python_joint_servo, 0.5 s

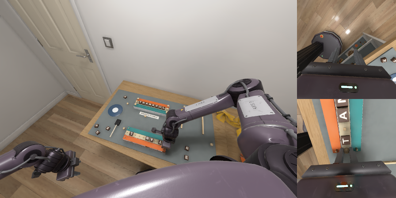R joints 75 45 -123 114 -52 -27 -86, 306 -180 861, 0 0 -100, 86 -51 0, 18. L joints 60 82 -98 120 -59 -22 39, 293 336 910, -1 1 -100, 99 10 -1, 47. Torso joints 870. Base. Head -14 50. Camera 129 -18 1577, 62 -16 -77, -25 -97 0
right.servo_j([1.311, 0.778, -2.151, 1.992, -0.912, -0.467, -1.494])
right.gripper.move(0.018)
left.servo_j([1.050, 1.424, -1.714, 2.100, -1.023, -0.385, 0.680])
left.gripper.move(0.047)
torso.move(0.870)
base.move(0.000, 0.000, 0.000)
head.move(-0.250, 0.873)

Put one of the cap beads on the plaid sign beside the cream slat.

right.servo_j([1.310, 0.778, -2.151, 1.991, -0.913, -0.468, -1.494])
right.gripper.move(0.033)
